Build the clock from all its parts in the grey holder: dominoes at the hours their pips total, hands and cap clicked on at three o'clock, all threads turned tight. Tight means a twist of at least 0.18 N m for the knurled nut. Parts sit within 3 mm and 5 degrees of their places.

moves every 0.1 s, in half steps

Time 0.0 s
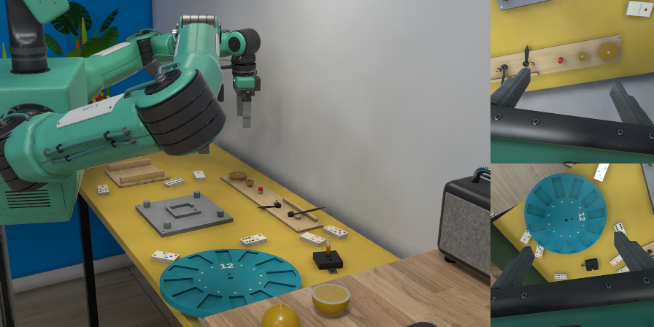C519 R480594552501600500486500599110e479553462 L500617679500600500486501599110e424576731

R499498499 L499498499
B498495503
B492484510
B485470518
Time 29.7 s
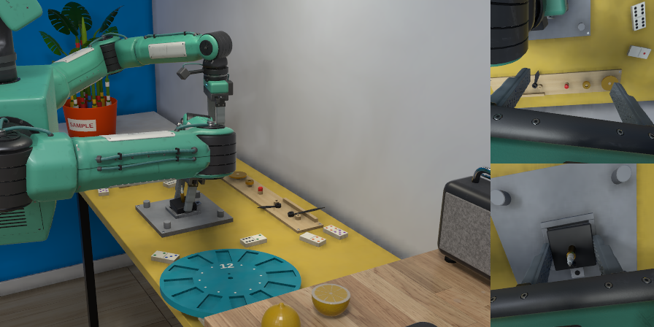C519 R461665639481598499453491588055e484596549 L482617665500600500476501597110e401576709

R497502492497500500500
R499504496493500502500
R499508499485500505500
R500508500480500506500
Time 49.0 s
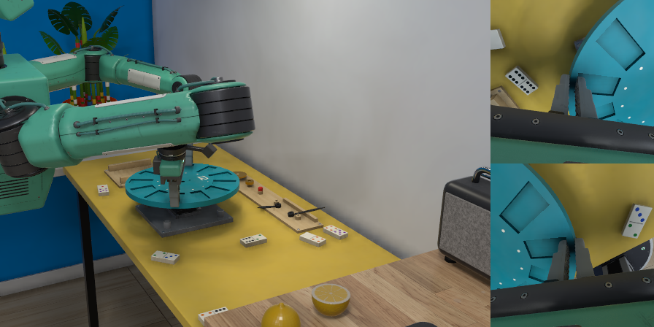C519 R460649603500599513498513401009e492567513 L461649676501599486498486401009e383588734

R500508494 L496506499
R500510497e500500506 L497506500
R500510497e500498506 L500508500
R499508496e500504503 L499508501
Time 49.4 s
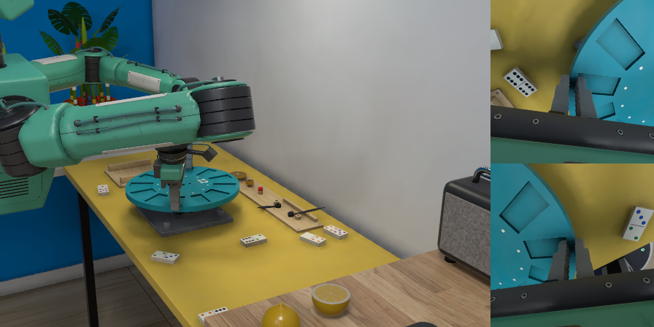C519 R460651603500599513498513401009e492567514 L462651676501599486498486401009e383589734

R499508496e500508503 L497508500
R499508496e501510499 L497506500
R499508496 L497506500
R500508497 L497508500
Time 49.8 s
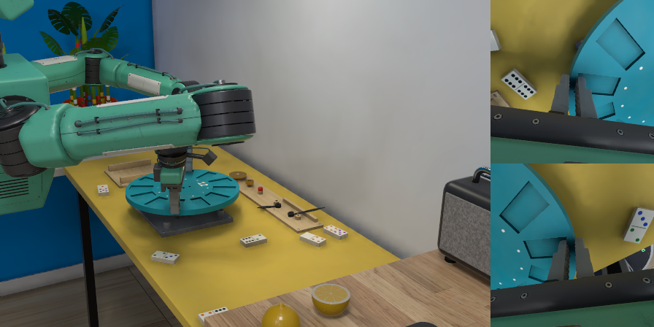C519 R460653603500599513498513401009e492568514 L461653676501599486498486401009e383590734

R500508497 L497508500
R500508497 L499506501
hold
L499498499
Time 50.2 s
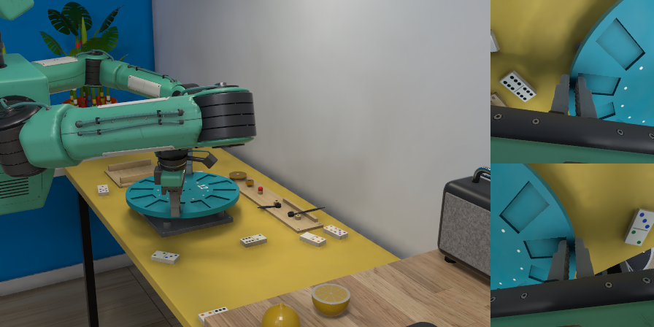C519 R460655603500599513499513401009e492569515 L461655676501599486498486401009e383591734

hold
L497496500
R497498497
R497500497 L497498500
R496502499 L497500500
R497506497 L497504500
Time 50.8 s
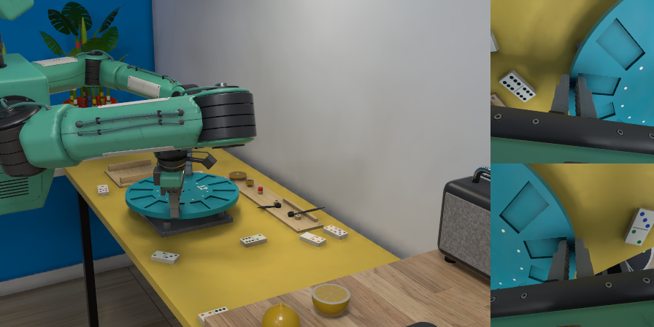C519 R460655603500599513498513401009e493570515 L461655676501599486498486401009e383591734

R497508497 L497506500
R499508496 L497508500
R500508497 L499506501e506498497
R499508499 L499508501
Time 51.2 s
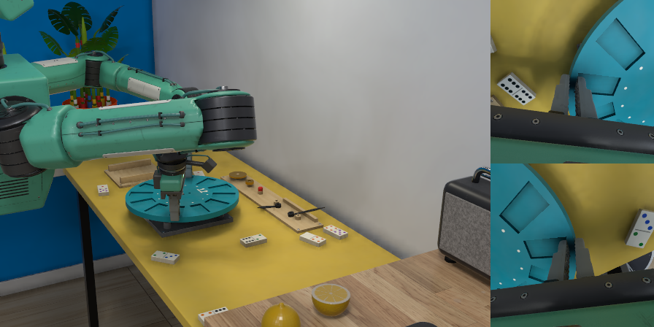C519 R460658603500599513498513401009e493571515 L461658676501599486498486401009e383592734

R497508497 L497506500
R500508497 L497506500
R500510497 L497508500
R499510496 L499508499
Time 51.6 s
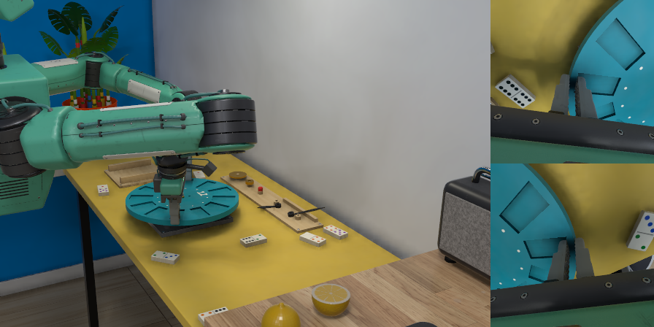C519 R460660603500599513499513401009e493573516 L461660676501599486499486401009e383592733

R499510496 L500508500
R500508497 L500508500
R500508497 L497506500
L497502500
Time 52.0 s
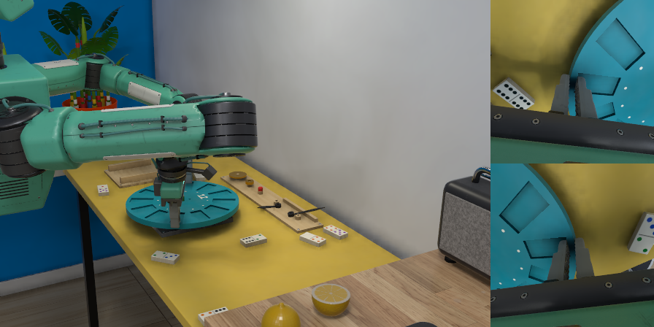C519 R460662603500599513498513401009e493574516 L461662676501599486498486401009e383594733

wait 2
L499496499
hold
L499496499500498497500
hold
L499496499500498500500
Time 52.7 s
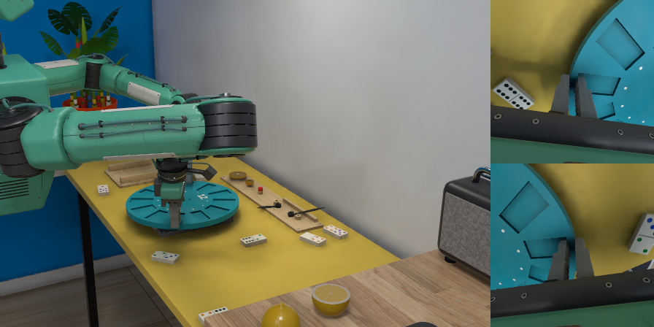C519 R460662603500599513499513401009e493574516 L461662676502599486499486401009e383594733

hold
R499500499
hold
R499500499500502497512 L499498499500500500512
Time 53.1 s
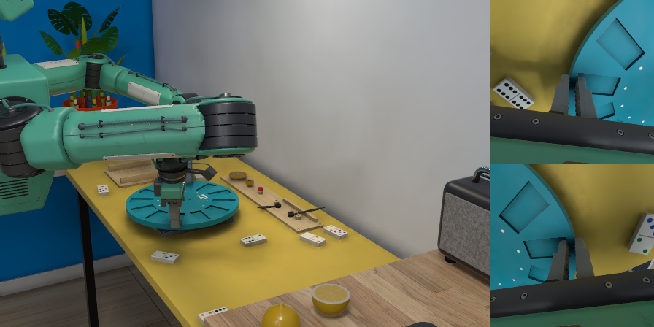C519 R460662603500599513498513401013e493574516 L461661676501599487499487401009e383593733

hold
R499500499500500500500
hold
R499494499 L497496500499500501500
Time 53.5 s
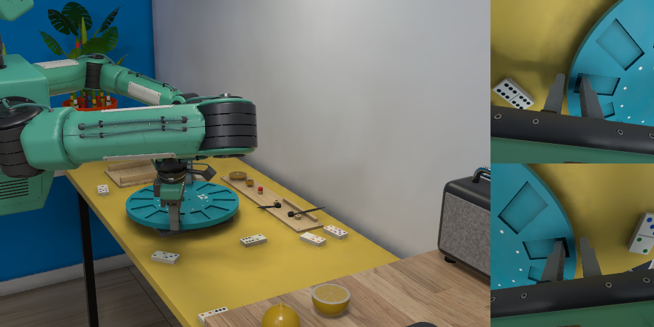C519 R460663602501599513498513401021e494575517 L461661675501599486499486401021e383593733

R499476496 L497480503
R504460493 L503466511500500500511
R524454484497500500500 L525464526503498500500
R548458474494500500500 L550474543504496501513
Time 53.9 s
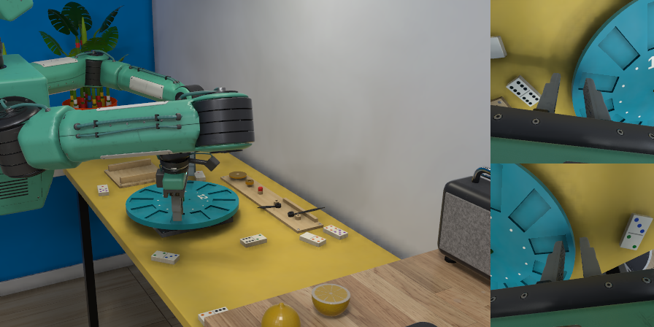C519 R463655600501599512498512401021e492571512 L465655680501599487500487401043e383591733

R571466466492500500500e483480451 L572484555507494501500e541488475
R584476459492500500500e482484452 L582494562510492501513e550490474
R590486456492500500500 L583498566511492500500e556494465
R587494456490500499500 L581502566511492500507e557500461
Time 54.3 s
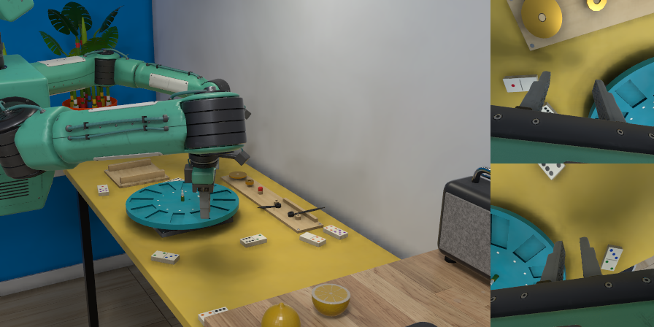C519 R481651591500600506498506400021e488568501 L482655693500600493505493400065e393589728

R581502459490500499500 L576510562510492501500e559506456
R573508465493500499500 L568518554508494500500
R553512473496500499500 L552524541508494500500
R534510482496500499500 L532518528
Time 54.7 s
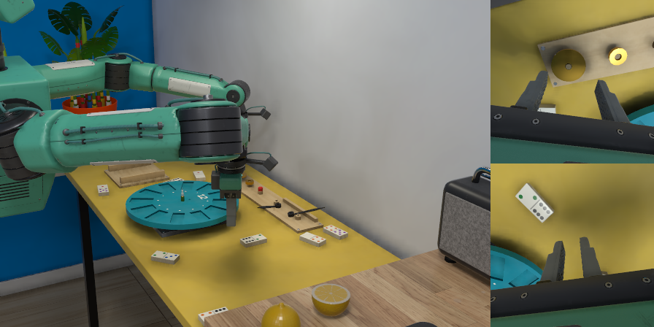C519 R495653584500600501498501400021e487570496 L495658703499600499510499401065e403591719

R514506491 L512514514
hold
L499498499501500499500
hold
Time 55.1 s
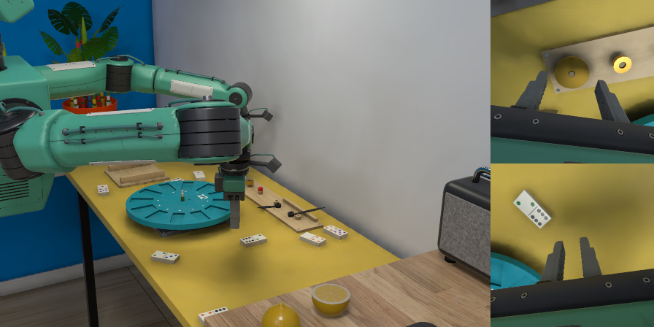C519 R497653584500600500498500400021e487571496 L496660704499600499510499401065e405592718

L497502500
L497518500
L496534501501500499500
L496536499
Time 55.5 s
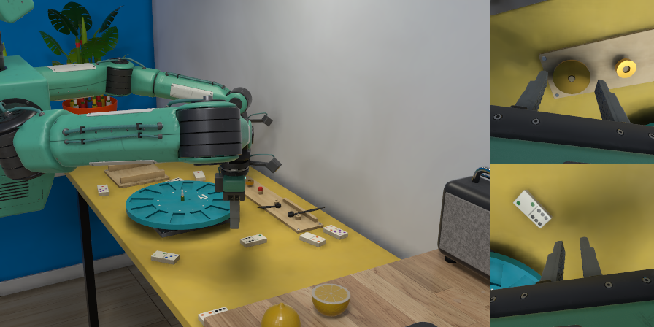C519 R497653584501600500498500400021e487571496 L496665704500600500510500401065e405594718

L497530500
L497516500
L497504500
hold
hold
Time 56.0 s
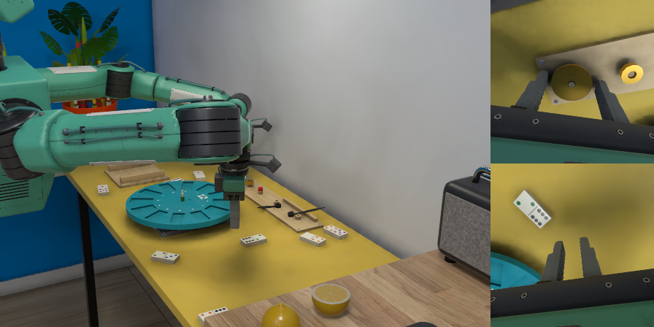C519 R497653584501600500498500400021e487571496 L496668704500600500510500401065e405597718

L497498500500500500471
hold
hold
hold
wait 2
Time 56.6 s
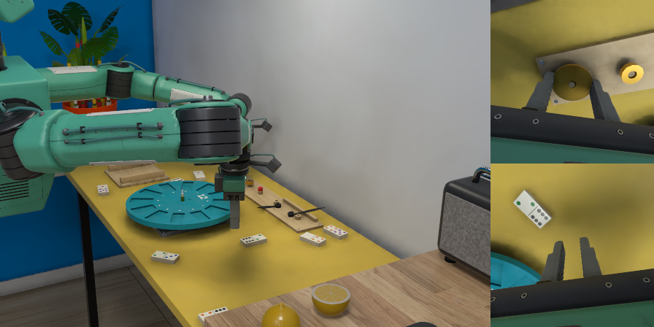C519 R497653584501600500498500400021e487571496 L496668704500600500510500401049e405597718

L497494500
L497476500e506486497
L496456496e503476500
L490436482e494470506
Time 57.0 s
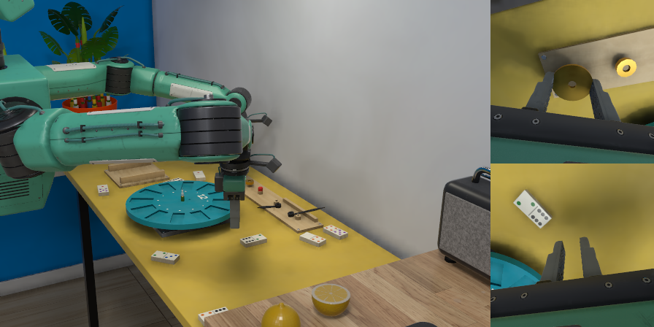C519 R497653584500600500498500400021e487570496 L496662704500600500510500401049e405593718

L480424466e490462510
L474412455
L471408450
L465414438
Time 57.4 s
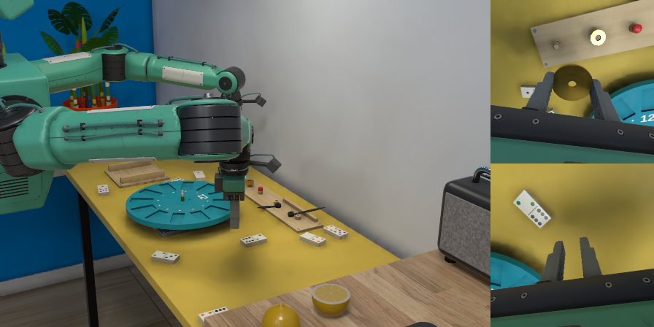C519 R496653584500600500498500400021e487570496 L490644694500600501510501400049e401585721

L459424430497500500500e493462504
L452450418e494474503
R497498500 L447472408e497482500
L446490403
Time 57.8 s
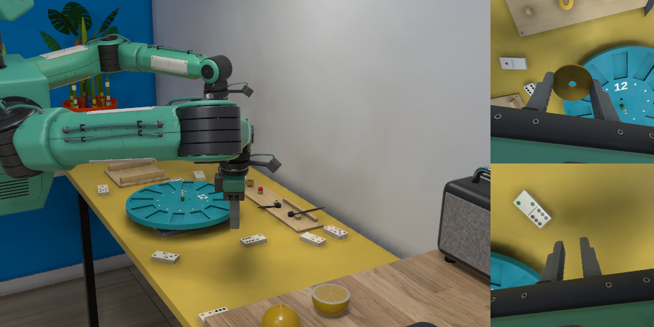C519 R496653584501600500498500400021e487570496 L480635676501600500510500400049e399578722

L446496401
L444498399
L443502401e517496486
L444512402
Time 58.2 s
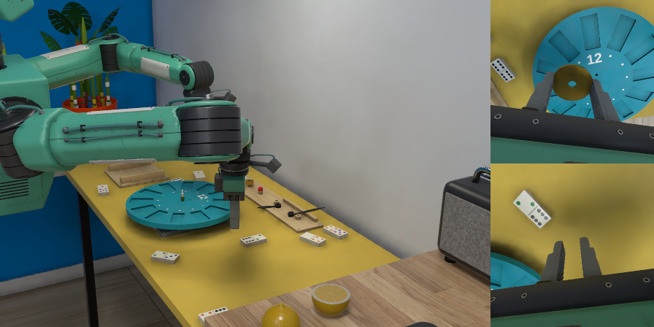C519 R496654584500600500498500400021e487570496 L469635655501600500510500400049e401577721

L449524409
L457548426
L466564446
L480562469e514530488
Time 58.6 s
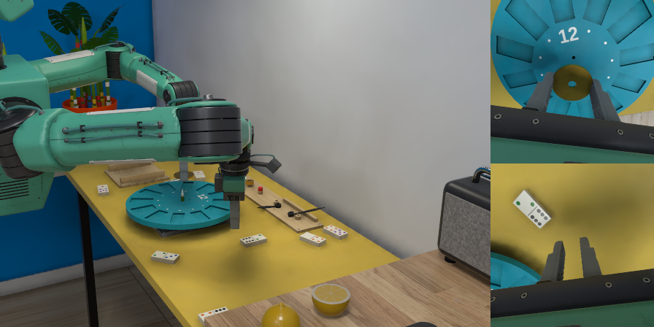C519 R497654584500600500498500400021e487570496 L461646640500600500510500400049e407582716

Re501500501 L490546487499500499500
L496522496
hold
hold
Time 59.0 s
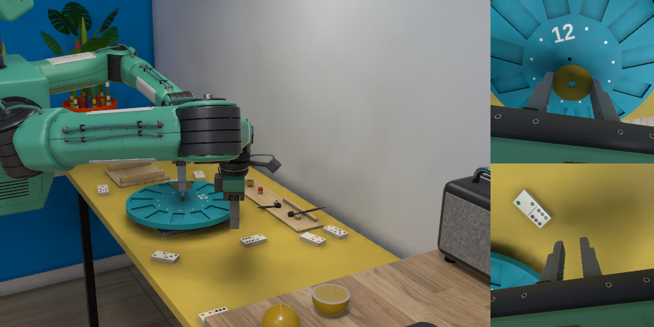C519 R496654584500600500498500400021e487570496 L460651639501600499510499400049e408584715

hold
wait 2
L496502501
L494506500
L496508499
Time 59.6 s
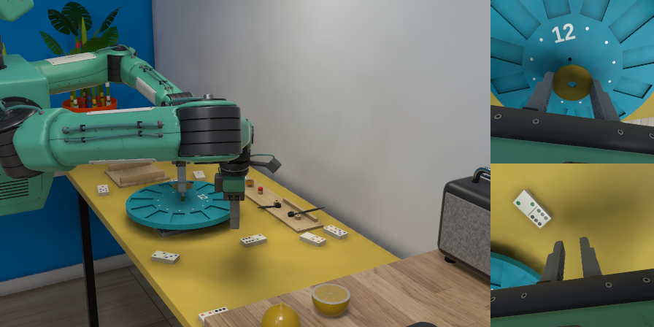C519 R496654584501600500498500400021e487570496 L460652639501600499510499401049e407584716

L497508500
L499508501
L499508501
L497508500
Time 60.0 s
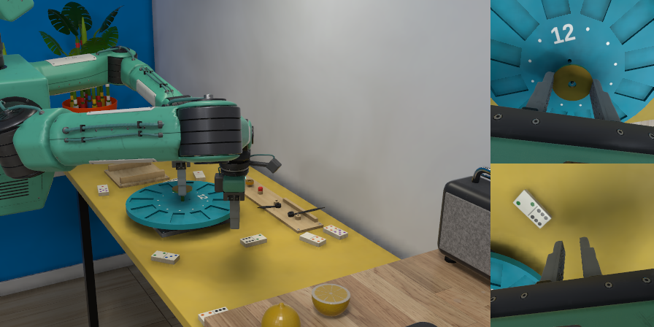C519 R496654584501600500498500400021e487570496 L460653639501600499510499401049e408585715

L497508500
L497508500
L497508500
L497508500
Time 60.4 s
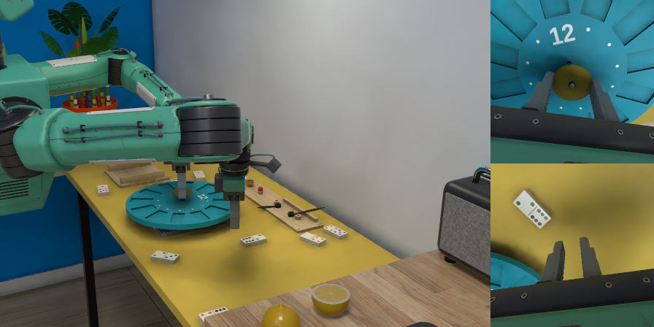C519 R496654584501600500498500400021e487570496 L460656639501600499510499401049e408587715

L499508501
L499508501
L497508500
L497508500
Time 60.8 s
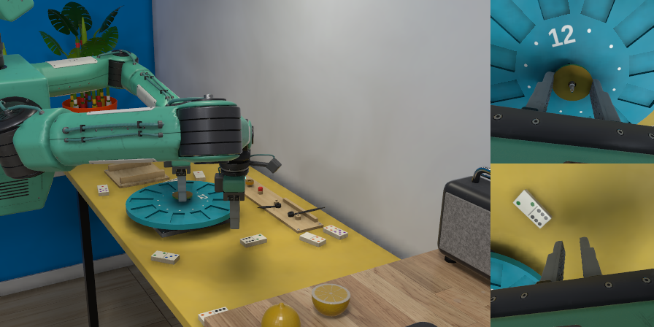C519 R496654584501600500498500400021e487570496 L460658639501600499510499401049e408588715

L497508500
L497508500
L499506501
hold
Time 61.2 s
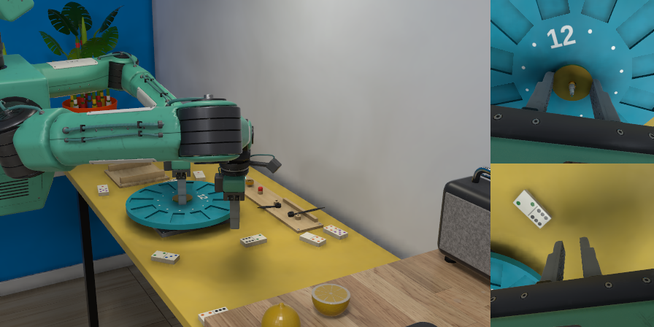C519 R496654584501600500498500400021e487570496 L460660639501600499510499401049e408589715

L497500500
hold
hold
L499498501500500500517
hold
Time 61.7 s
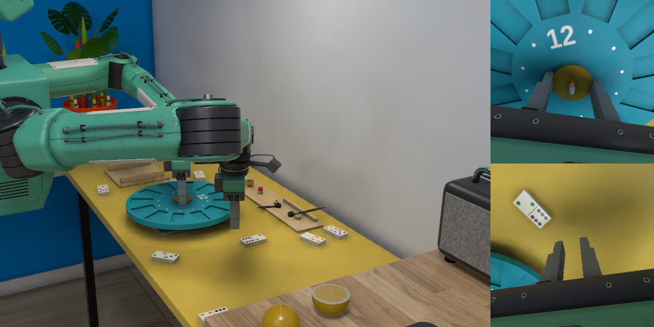C519 R496654584501600500498500400021e487570496 L460661639501600499510499401059e408589715

hold
L497498500
L497494500
L497482500
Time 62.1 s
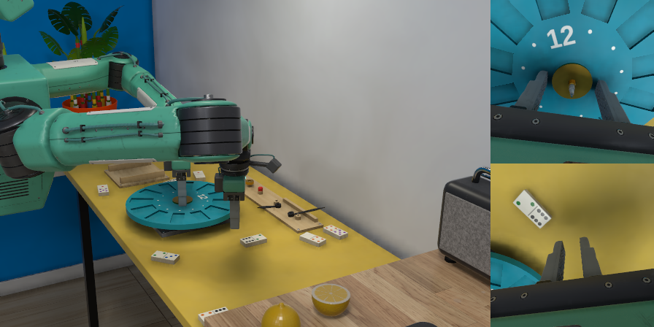C519 R496654584501600500498500400021e487570496 L460660639501600499510499401066e408589715

L497468500
L496454501
L502450507500494500495
L517460522500470500500
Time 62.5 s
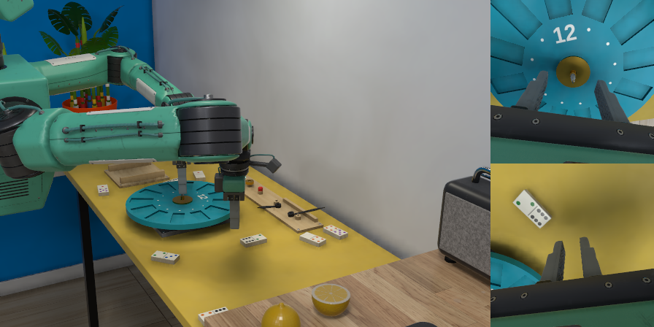C519 R496653584501600500498500400021e487570496 L461651640501600499514499401061e407585716

L536472540500444500491
L551484557500426500500
L558492567500418500494e497496503
L561496572500414500500e500498500
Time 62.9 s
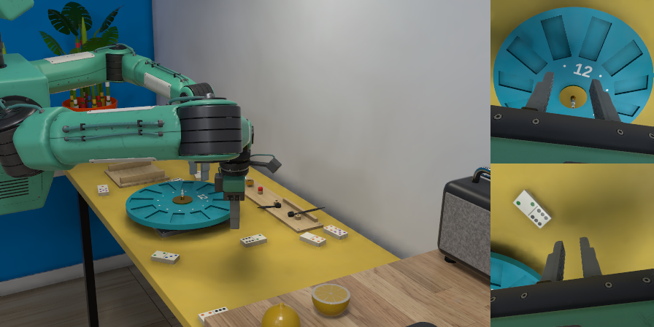C519 R497653584500600500498500400021e487570496 L472648652500600499564499423050e406584717

L561498572501414499494e501498499
L562500571501414499500e504506496
L562496571501414499494e510500490
L561502570501414499500
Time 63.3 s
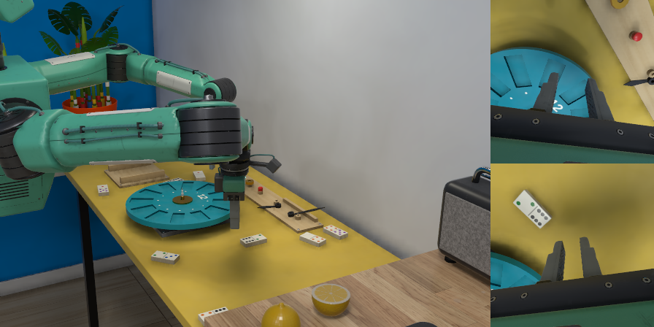C519 R496654584501600500498500400021e487571496 L486648668500600500597500477038e406583716

L559506568501414499500
L558516564500416500500
L554528563500416500500e525516474
L548540554501420499500
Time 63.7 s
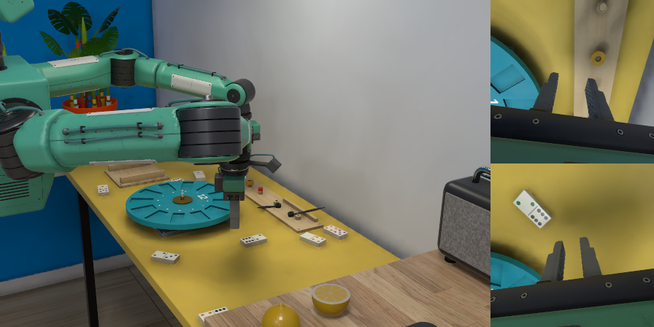C519 R497653584501600500498500400021e487571496 L499653681499600499592501538038e410586712

L539542546501428499497
L529538533501446499500
L519524524501462499500
L509512511501480499500
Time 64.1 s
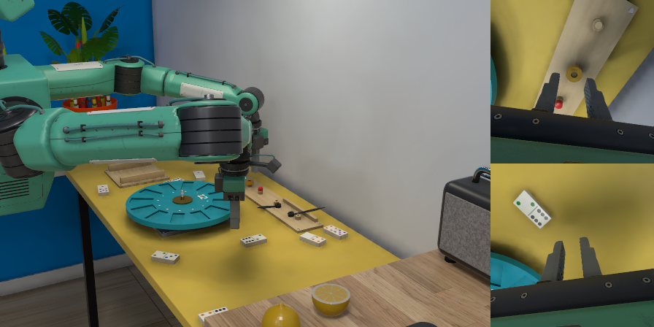C519 R496654584500600500498500400021e487570496 L505660688499600500572501569035e414591708

hold
hold
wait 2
L497510500
L497524500499502499500
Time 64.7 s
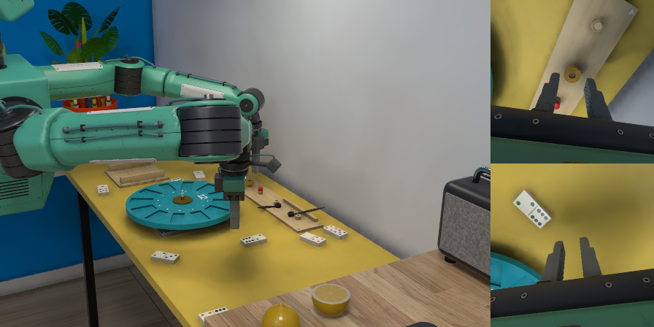C519 R496653584501600500498500400021e487570496 L505661688500600500572500570035e415592707

L497532500
L497530503
L497518500
L497504500
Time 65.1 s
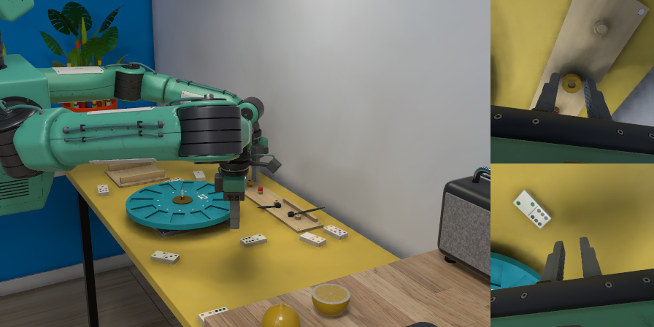C519 R497654584500600500498500400021e487570496 L505667688500600499572500569035e415596707

hold
L497498500
L497498500500500500477
hold
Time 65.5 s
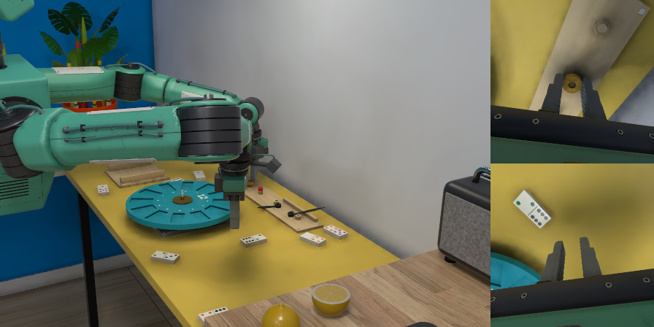C519 R496654584501600500498500400021e487570496 L505667688500600500572500569024e415596707

hold
hold
R494498500500500500504 L497494500
R474494495500506500500 L497478500
R449492490500512500509 L494460497500496500500e503474500
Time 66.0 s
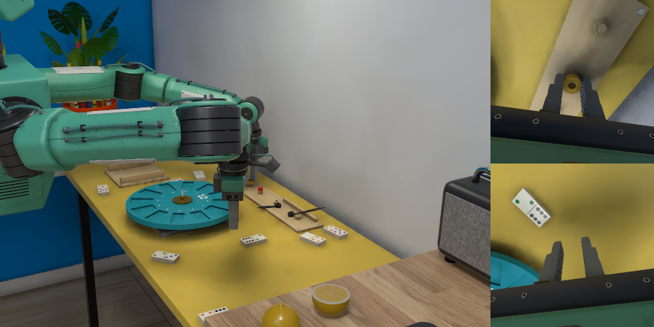C519 R495653583500600500496500400025e486570496 L505666688500600500572500569023e414595707

R420492485500518500500 L478446479500478500500
R401498482500522500506 L460442458500456500500
R392508482500524500500e499500496 L445438445500442500500
R395518482500524500500 L436438436499434499500
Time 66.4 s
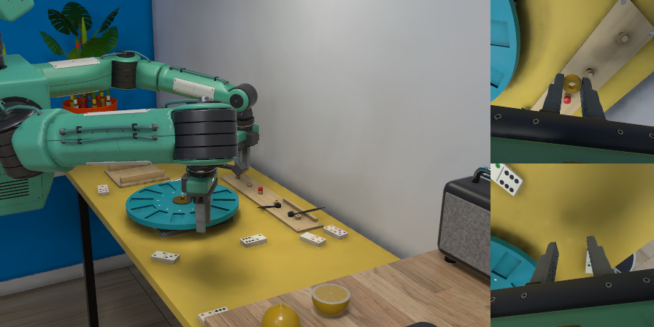C519 R476654580501600500481500402039e485570493 L498654680500600500551500586023e411587712

R406534482500524500500 L431452428497430500500
R419544483499522501500 L426468421499428501500e482474516
R439542488499516501500 L425486417499430501500e487478510
R459532494500510500503 L423494415499430501500
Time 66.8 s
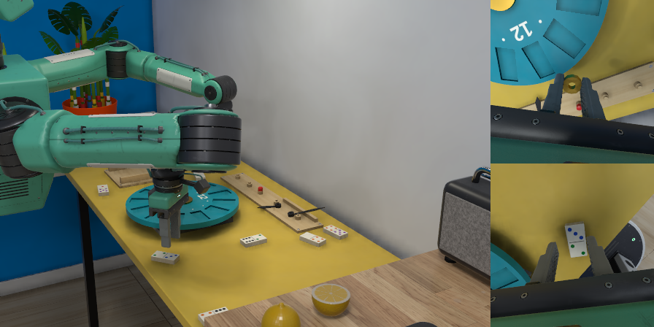C519 R459662577501600500466500406039e487574496 L483647664501600500502500600023e406580717

R477516498500506500500 L421500415497430500500
R493504499 L421500415499432499500
L422500420500436500500e507492493
L431502428499440501500e511490488
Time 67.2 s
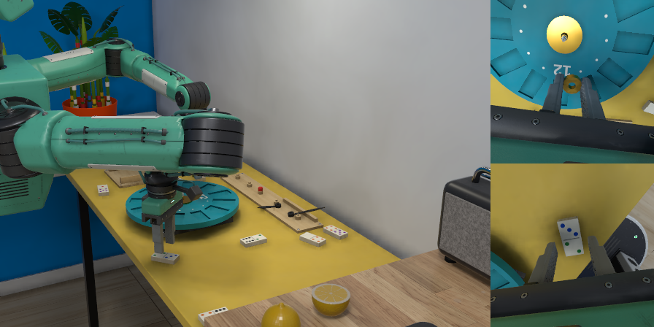C519 R456664576501600500464500407042e488576497 L467647647501600500454500589023e406579716

L452514449499458501500
L473524471499476501500
L488518489
L494506497499498499500
